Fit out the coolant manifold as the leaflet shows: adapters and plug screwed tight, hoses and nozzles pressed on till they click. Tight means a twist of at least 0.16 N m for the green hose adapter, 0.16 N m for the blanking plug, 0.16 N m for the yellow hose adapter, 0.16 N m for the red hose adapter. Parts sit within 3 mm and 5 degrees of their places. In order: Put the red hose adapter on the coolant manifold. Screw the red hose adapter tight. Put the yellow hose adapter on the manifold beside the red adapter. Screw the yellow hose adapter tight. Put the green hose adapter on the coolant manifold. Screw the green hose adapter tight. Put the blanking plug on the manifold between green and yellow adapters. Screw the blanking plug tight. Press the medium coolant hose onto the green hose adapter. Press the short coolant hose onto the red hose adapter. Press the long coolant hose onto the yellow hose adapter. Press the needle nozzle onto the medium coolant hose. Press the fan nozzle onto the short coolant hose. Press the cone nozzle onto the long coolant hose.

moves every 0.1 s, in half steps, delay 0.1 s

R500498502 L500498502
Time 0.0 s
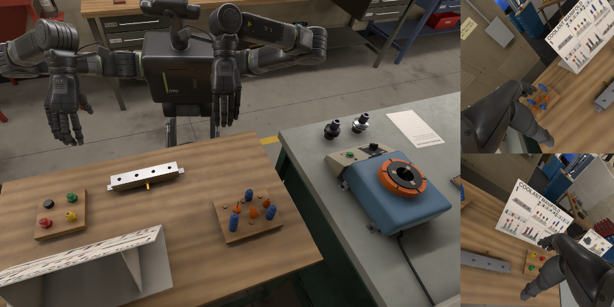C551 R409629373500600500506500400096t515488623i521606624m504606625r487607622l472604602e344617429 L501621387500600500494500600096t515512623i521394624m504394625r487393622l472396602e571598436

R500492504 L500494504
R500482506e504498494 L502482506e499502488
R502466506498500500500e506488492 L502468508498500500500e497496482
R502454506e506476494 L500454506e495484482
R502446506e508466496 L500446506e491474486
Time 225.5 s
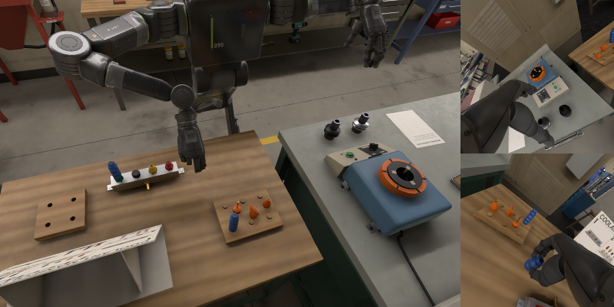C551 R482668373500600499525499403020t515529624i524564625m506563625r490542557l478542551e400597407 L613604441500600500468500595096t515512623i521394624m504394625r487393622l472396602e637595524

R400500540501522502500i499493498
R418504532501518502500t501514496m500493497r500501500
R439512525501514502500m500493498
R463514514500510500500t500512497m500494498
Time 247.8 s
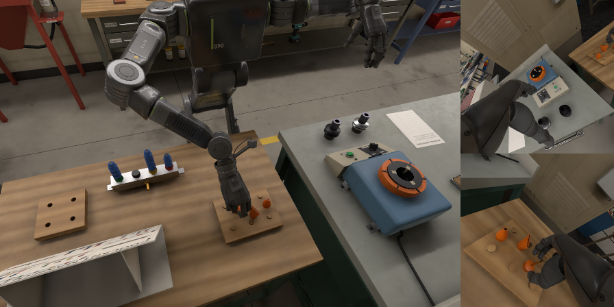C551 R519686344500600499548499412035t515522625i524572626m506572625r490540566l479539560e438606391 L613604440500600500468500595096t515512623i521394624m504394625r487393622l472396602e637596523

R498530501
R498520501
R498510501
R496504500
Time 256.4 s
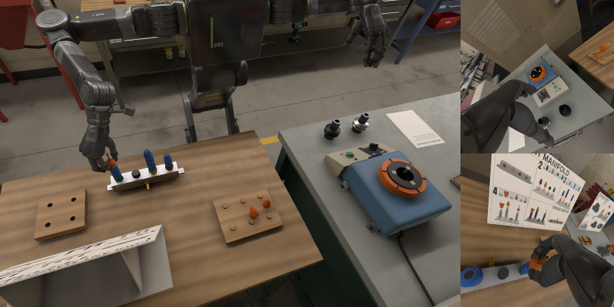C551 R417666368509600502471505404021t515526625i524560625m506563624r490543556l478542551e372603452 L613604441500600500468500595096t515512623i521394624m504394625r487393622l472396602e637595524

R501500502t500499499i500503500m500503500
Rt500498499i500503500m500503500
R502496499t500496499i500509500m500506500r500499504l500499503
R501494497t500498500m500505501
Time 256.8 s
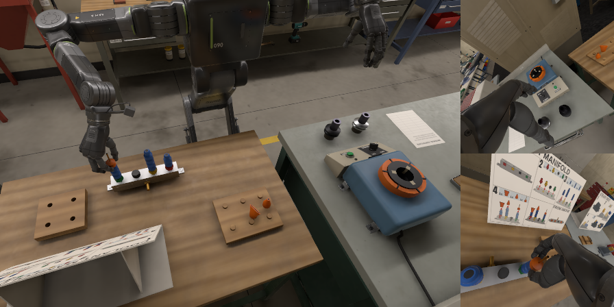C551 R417666368509600503471505404026t514524624i524563625m506566624r490543556l478542551e372604452 L613604441500600500468500595096t515512623i521394624m504394625r487393622l472396602e637595524

R501488497m500503501r500498507l501498506
R501482497l500499503
R502478499t501501500r500500503l500500503
R500478500r500500502l500500502
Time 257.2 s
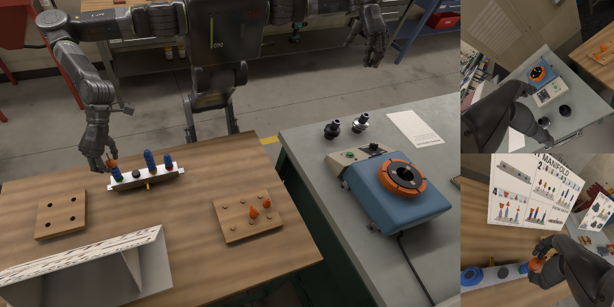C551 R417664368509600503471505404034t514522624i524571625m506570625r490541562l478540556e372603453 L613604441500600500468500595096t515512623i521394624m504394625r487393622l472396602e637595524

R500484500r500500502
R501492497
Rr500500502l500500501
R501498497
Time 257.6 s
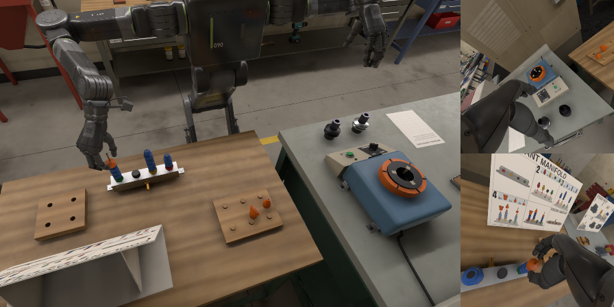C551 R417661368509600503471505404033t515522624i524571625m506570625r490541565l478540558e371604453 L613604441500600500468500595096t515512623i521394624m504394625r487393622l472396602e637595524

hold
hold
R503494501498500510500t500505500i500494500m500495500l501499501
R503490501495500518500t500511500i500490500
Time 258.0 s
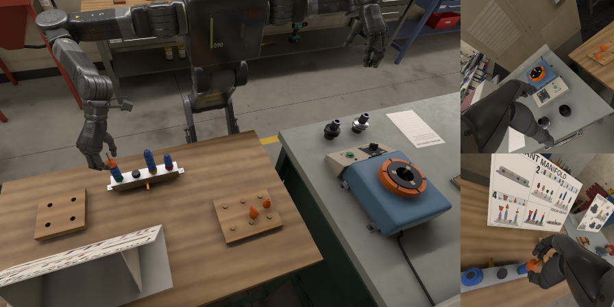C551 R417661368509600503471505404033t515522624i524571625m506570625r490541566l478540559e371604453 L613604441500600500468500595096t515512623i521394624m504394625r487393622l472396602e637595524

R503492501494500516500i500495500m500495500
Rt500504500i500495500m500495500
R502504499501500502500t500502500m500495500
R500510500t500505498i499495499m500497499r500500499l500500499
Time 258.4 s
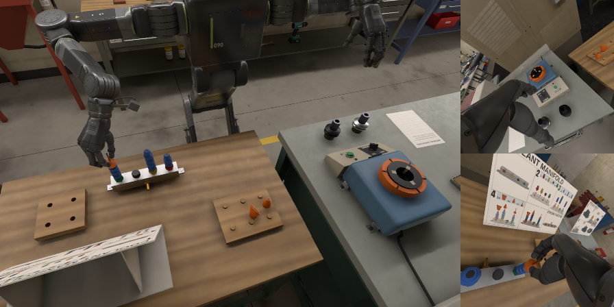C551 R416660368500600499471499404016t515532624i524563626m506563625r490541566l479539560e372603452 L613604441500600500468500595096t515512623i521394624m504394625r487393622l472396602e637595524

R500514500t500501500i500499500m500498500r500499500l501500500
R500516500t500505499i499497499m500497499r500500499l500500499
R502522499t500504499i500497499r500500497l500501498
R501528502l500500498
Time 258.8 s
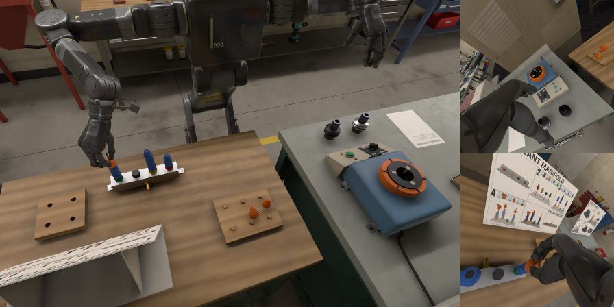C551 R416661368500600499471499404011t515534624i523559625m506560624r490540566l479539559e372603452 L613604441500600500468500595096t515512623i521394624m504394625r487393622l472396602e637595524

R501530502r500500497l500500497
R501534502t501505499r500500497l500500498
Rr500501498l500501498
hold
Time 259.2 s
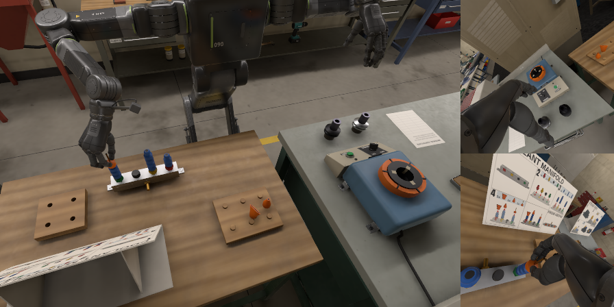C551 R417662368500600498471498404011t514533624i524557624m506560623r490540562l478540556e372603451 L613604441500600500468500595096t515512623i521394624m504394625r487393622l472396602e637595524

hold
R499520503
R499510503
R499508503
R499508503
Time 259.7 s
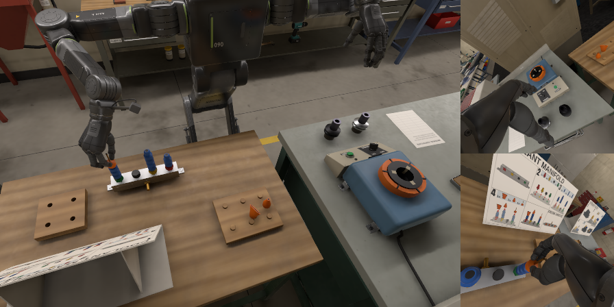C551 R417662368500600499471499404010t515534624i524557624m506561624r490541561l478540555e372603451 L613604441500600500468500595096t515512623i521394624m504394625r487393622l472396602e637595524

R500508504
R500510504
R499518503
R499526503r500500499
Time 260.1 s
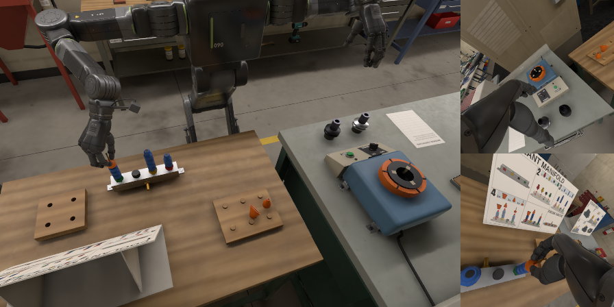C551 R416661368500600499471499404010t515534624i524557624m506561624r490541561l478540555e372603452 L613604441500600500468500595096t515512623i521394624m504394625r487393622l472396602e637595524

R499530503
R499534503l500500499
R497534503
hold
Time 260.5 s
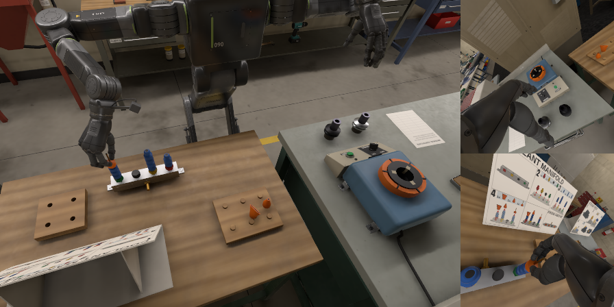C551 R416662368500600498471498404010t515534624i524557624m506560624r490541560l478540555e372603451 L613604442500600500468500595096t515512623i521394624m504394625r487393622l472396602e637595524

hold
R498524505t501504499i500501501m500499501l501500500
R498514505t501498500i500507501m500504501r500500502l500500502
R497508503t500491501i501512502m500509502r499500504
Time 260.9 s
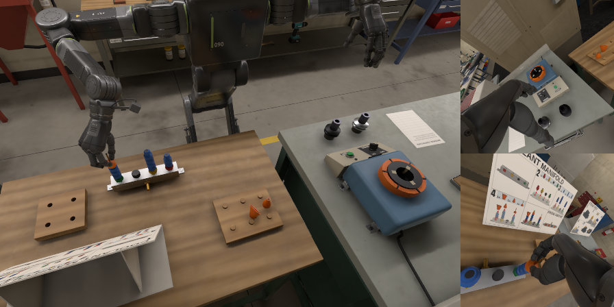C551 R416662368500600498471498404010t515534624i524557624m506561624r490541560l478540554e372603452 L613604441500600500468500595096t515512623i521394624m504394625r487393622l472396602e637595524

R497502503t500488501i501514501m500510501l501498503
Rt500487501i500509500m500509501r500500502l501498503
R501496502t500490500m500504500r500500502
Rt500497500m500501500l500500502
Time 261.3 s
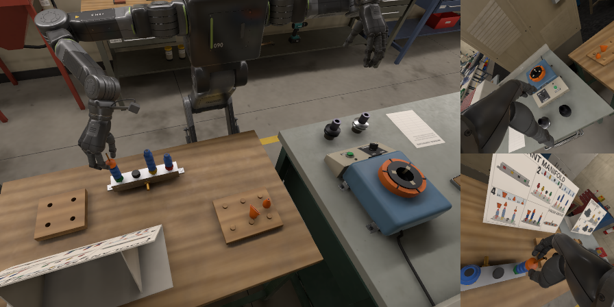C551 R416662369500600500471500404031t515524624i524570625m506570625r490541564l479539557e372603452 L613604441500600500468500595096t515512623i521394624m504394625r487393622l472396602e637595524

R504492498t500501500
R507482495r500499501
R516472491
R540472478500502500500
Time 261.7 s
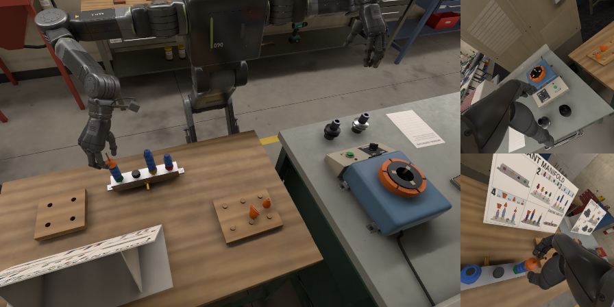C551 R416660369500600500471500404035t515522624i524572625m506572625r490541565l479539559e372603452 L613604441500600500468500595096t515512623i521394624m504394625r487393622l472396602e637595524

R568482466500504500500
R593490454500506500500
R606496449501508502500e556468379
R614500447501508502500e569464375
